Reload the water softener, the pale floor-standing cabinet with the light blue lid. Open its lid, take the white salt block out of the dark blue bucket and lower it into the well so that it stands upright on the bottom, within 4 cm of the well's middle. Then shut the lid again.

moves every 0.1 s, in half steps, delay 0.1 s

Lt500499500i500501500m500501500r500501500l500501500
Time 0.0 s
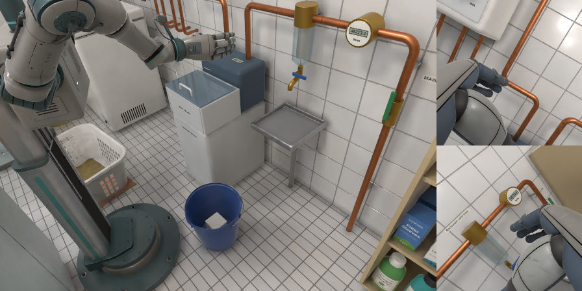C541 R486580477540517590591498460093t515490622i521603619m504605623r487605619l472601598e426524380 L382567585595526484477525406093t515510622i521397619m504395623r487394619l472398598e373508524

R506502489496502501500 L508508501503502503500t500488500i500511503m500512500r500512500l500508504
R514502475486506504500 L523522499508504507500
R521504463479510506500 L540538500514508509500t500489500i500508502m500511500r500511500
R525504456477512505500 L552552500517510512500t500488500i500509502m500511500r500510500l500505502
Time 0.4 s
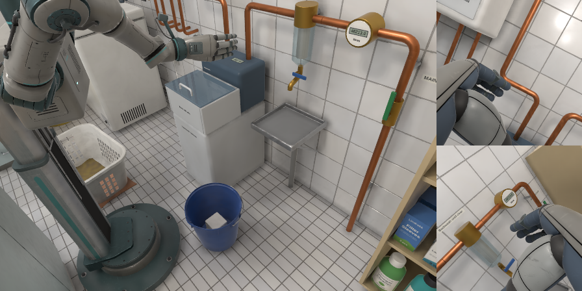C541 R488581472543525586590496456093t515490622i521603619m504605623r487605619l472601598e423522378 L387571585593531482473530408077t515499622i521407622m504407623r488406620l472406602e374509526

R529506451473514506500 L561564501520512515500t500489500i500519501m500512500r500511500l500506502
R533506445468516506500 L568568499524512518500t500490500i500517501m500512500r500511500
R535506444468516506500 L572570498525512519500t500494500i500511500m500512500r500511500l500504502
R536506442468516506500 L573572496525512519500t500495500i500508500m500512500r500511500l500503501
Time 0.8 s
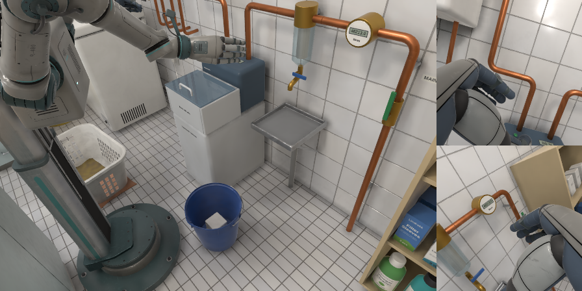C541 R496583460551545574585490448093t515490622i521603619m504605623r487605619l472601598e416516379 L401587585587546480460540418049t515487622i521424623m504421623r488419620l472412604e380514531

R536508442468518506500 L570574491525512521500t500495500i500507500m500506500r500511500l501504502e551536506
R536508442467518506500 L566574486527510521500t500494500m500506500r500506500l501508502
R535508444466516508500 L562576478527506521500t500493500r500504500
R533506444468516508500 L556576470527504521500t500492500l500509502
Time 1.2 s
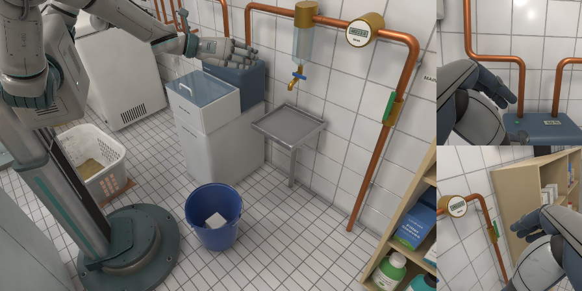C541 R504586447556563554579480442093t515490622i521603619m504605623r487605619l472602598e411511385 L416604583577562485447548430035t515480622i521431623m504430623r488429620l473419606e391522531

R534508442468518506500 L551578460527502521500t500498499i500502499m500503499l500510501
R535508444468516506500 L547576454527498521500t501489497i500507499m500504499
R536510447468516506500 L542578449529496522500t500498500i500499500m500500499
R537510445467516506500 L536578442527494519500m500499500
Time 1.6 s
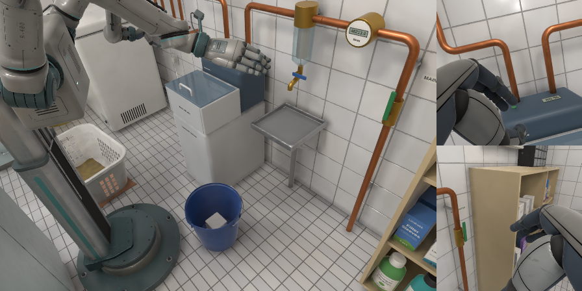C541 R512588434558576530572470438093t515490622i521603619m504605623r487605619l472602598e410509395 L426622573566575499440552440022t516472621i521435623m504433622r488430620l473429607e401529525

R535510444466516508500 L533574439527494519500
R535508444468518508500 L531576437527494521500
R535510444468518506500 L528570442524492518500
R537512445468516506500 L522560451520492515500
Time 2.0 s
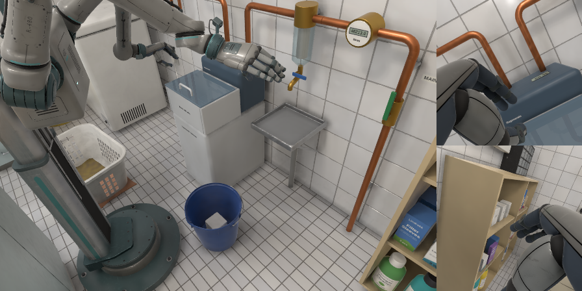C541 R519591420555583503567458438093t515490622i521603619m504605623r487605619l472602598e413511405 L433638561554582517435554447028t515474622i521431623m504431622r488430620l473429607e409537516

R536510447468516506500 L519546462517496512500
R536510447468516506500 L514534471511498510500
R533510450469516505500 L507520484506498506500
R530510453471514505500
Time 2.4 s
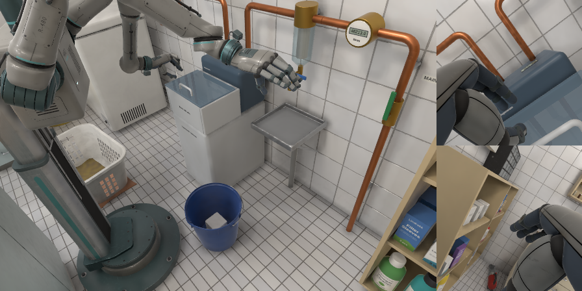C541 R527593408550584477562447442093t515490622i521603619m504605623r487605619l472602598e420517412 L436646554548584527432554450028t515474622i521431623m504431622r488430620l473429607e413541511

R528508459475512505500
R524508464478512503500 L500500500
R516506476484508503500
R508504490
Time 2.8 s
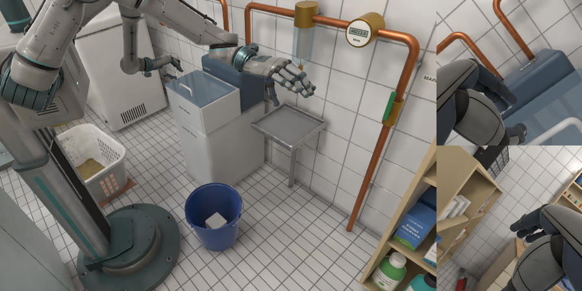C541 R532595399544580460559440446093t515490622i521603619m504605623r487605619l472602598e426523417 L436647554547584527432554450028t515474622i521431623m504431622r488430620l473429607e413541511

R501500498
hold
hold
L504510499
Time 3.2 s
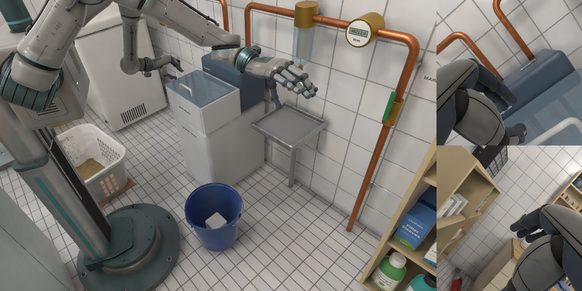C541 R532595399544580459559440446093t515490622i521603619m504605623r487605619l472602598e426523417 L436646554547584527432554450028t515474622i521431623m504431622r488430620l473429607e413541511

L509526497
L515542492
L518554489
L520556492
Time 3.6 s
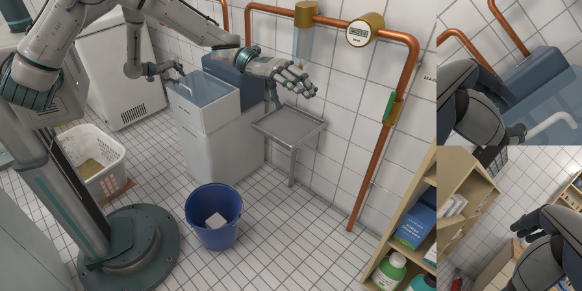C541 R532595399544580459559440446093t515490622i521603619m504605623r487605619l472602598e426523417 L439655553548584526432554450028t515474622i521431623m504431622r488430620l473429607e416549512

L520550498
L518540504
L516532507
L511520506
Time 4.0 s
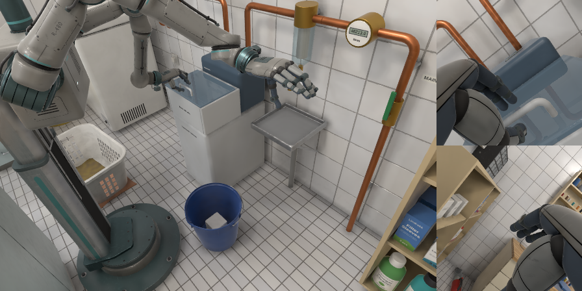C541 R533595399544580459559440446093t515490622i521603619m504605623r487605619l472602598e426523417 L443664553548584526432554450028t515474622i521431623m504431622r488430620l473429607e418558515

L505508504
hold
Lt500498500i500501500r500503500l500503500
Lt500494500i500505500m500504501r500506500l500507500
Lr500506500
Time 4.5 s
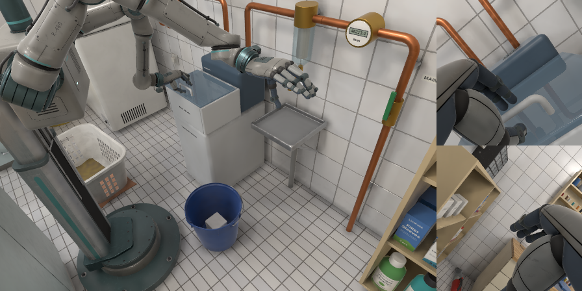C541 R532595399544580459559440446093t515490622i521603619m504605623r487605619l472602598e426523417 L444665553548584526432554450027t515473622i521431623m504431622r488432620l473430607e418558515

Lt500495500i500506500m500505500r500506500l500506500
Lt500495500i500506499m500506500r500506500
Lt500495500i500505499m500506500r500506500l500504500
Lt500495500i500504499m500505500r500506500
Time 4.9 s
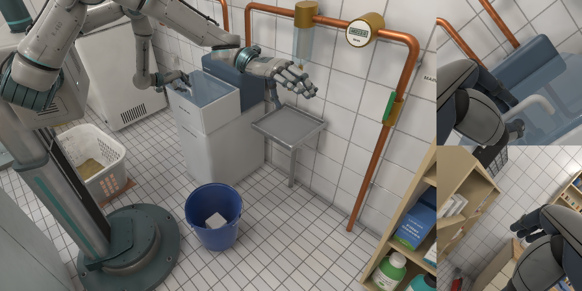C541 R533595399544580459559440446093t515490622i521603619m504605623r487605619l472602598e426523417 L444665553547584526432554450013t515467622i521439623m504438623r488440620l473437608e418558515

Lt500496500m500506500r500506500l500503500
Lt499500500i500500501m500506500r500506499l500503500
Lm500506500l500503500
L500500500t500497499i500495501m500501500r500499500l500503500
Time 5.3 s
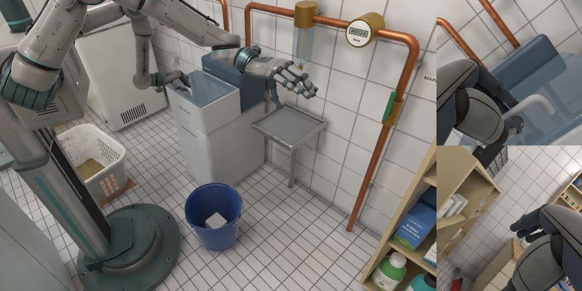C541 R533595399544580459559440446093t515490622i521603619m504605623r487605619l472602598e426523417 L443665553547584526432554450006t515465623i521441622m504445623r487447620l473441608e418558515

Lt502482493i499504499m500503498r500499500
Lt504469484i499512496m500506495
Lt505464478i499518493m501509494r500502499
Lt505469481i500513495m501509495r501505498l500502500
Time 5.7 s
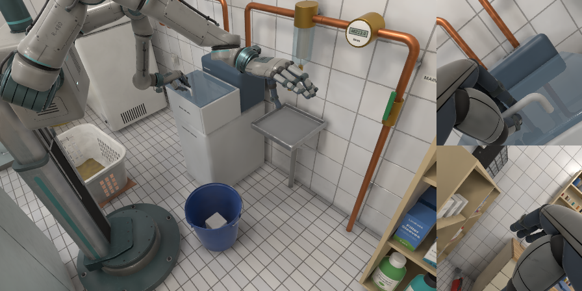C541 R533595399544580459559440446093t515490622i521603619m504605623r487605619l472602598e426523417 L443666553547584526432554450000t515458620i520444621m504447622r487445620l473443607e418559515

L504488501499500502500t505470482i500514495m501510496r501507497l500503499
L505472504494500504500
L512452508489498509500l501503499
L519438513482498515500l501500500
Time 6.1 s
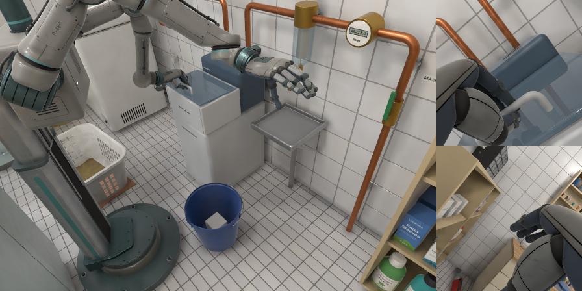C541 R533595399544580459559440446093t515490622i521603619m504605623r487605619l472602598e426523417 L444662554545586524431551449000t516458620i522445621m505449622r488448619l473444607e415550517

L528428518480500517500m500508496r501504498l501499500
L534424524477500518500
L541426528475498519500
L550426535475498519500
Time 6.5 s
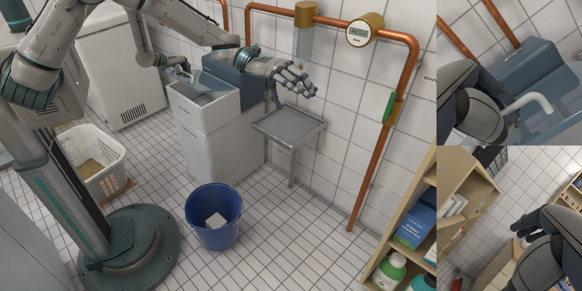C541 R532595399544580459559440446093t515490622i521603619m504605623r487605619l472602598e426523417 L449648559533594511425533442000t516457620i522445621m504450622r488448618l474442607e401528524

L557432540475498519500
L562440543477498520500t505468482i498515494m501509496r500503499
L567446547477498520500
L570454550475496519500
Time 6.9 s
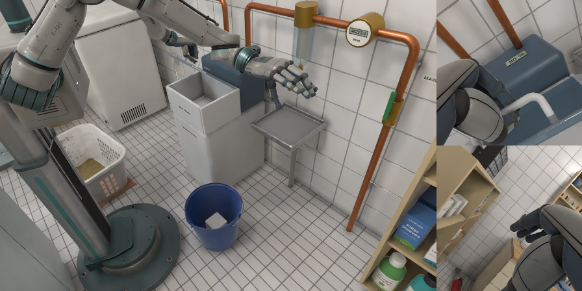C541 R532595399544580459559440446093t515490622i521603619m504605623r487605619l472602598e426523417 L460634567519598494423510437000t515456620i521445621m504450622r488448618l474442607e388521534

L571464553475496517500
L572472555475496517500
L569482552478496516500t506469481i499516493m501510495l499502500
L564488550480494515500t506470483i499516494
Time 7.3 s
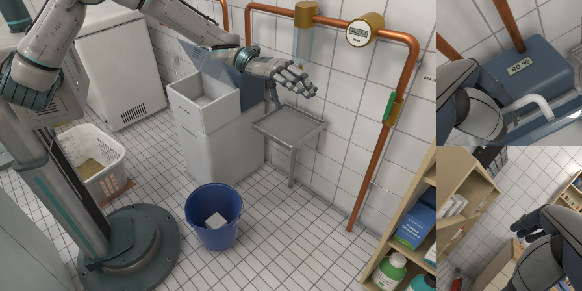C541 R532595399544580459559440446093t515490622i521603619m504605623r487605619l472602598e426523417 L474628578505597475424488436000t515456620i521445621m504450622r488448618l474441607e388532546

L553494543484494511500t502485493i499507497m499505497r500502499l500501500
L545496536485494508500t499500500i499499500m497501500r500499500l500499500
L529496522490496505500t499502500i499497501m498498500r500497500l500497500
L511496510t500504499i500496501m499495500r500496500l500496500
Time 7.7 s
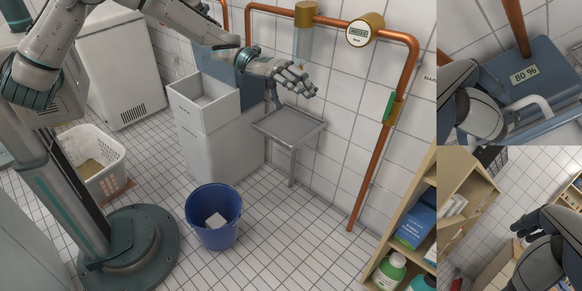C541 R533595399544580459559440446093t515490622i521603619m504605623r487605619l472602598e426523417 L484627586497593463428473436000t515458621i521444621m505449623r488447619l473440608e395547550

R499500497 Lt500511499i500488501m500486499r500492500l500490500
Lt501513499i500491501m499488500r500488501
Lt501513500m500489500r500491501l499495500
Lt500510501r500493501
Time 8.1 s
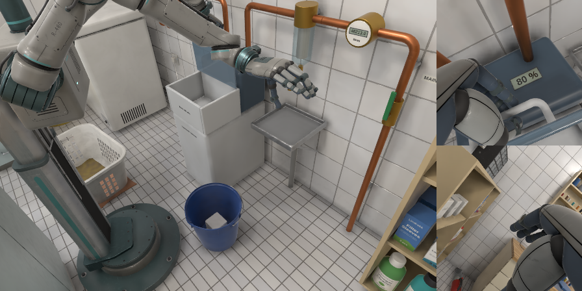C541 R533595399544580459559440446093t515490622i521603619m504605623r487605619l472602598e426523417 L484627586497593463428472436018t515469620i521434623m504437622r488437619l473431608e396548550

Lt500507501r500497500
hold
Lt500503501
hold
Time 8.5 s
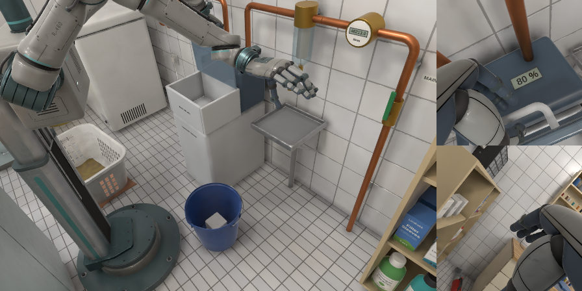C541 R533595399544580459559440446093t515490622i521603619m504605623r487605619l472602598e426523417 L484627587497593463428472436027t515475622i521433623m504433622r488433619l472431608e396548550

Lt500502501
Lt500501501
L498490499t499500501
R500500500 L498468499
L499442497t499499500
L497420495t500498500
